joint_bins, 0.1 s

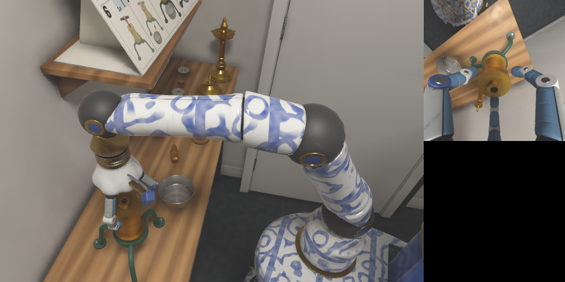R joints -47 27 -33 73 14 84 -26, 507 219 202, 0 -1 -100, 74 67 0, 70, tips 0 -43 146, 37 21 146, -37 22 147. Torso joints 407. Base. Camera 209 516 773, 26 -68 -69, -92 -40 5

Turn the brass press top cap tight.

133 126 137 128 123 127 90 126 128 128 128 128 128 128 128 128 128 128 128 128 128
